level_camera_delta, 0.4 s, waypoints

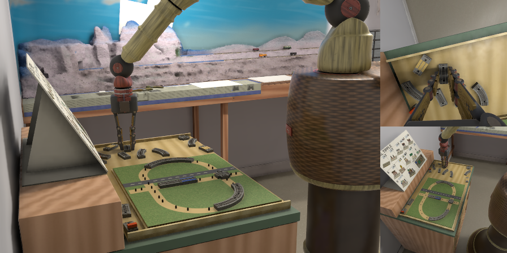R -238 436 1449, 0 100 0, 98 0 18, 23. Base. Camera 468, -1 25 97, 100 3 0

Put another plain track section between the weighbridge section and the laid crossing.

R499498500500501500490 B500500500
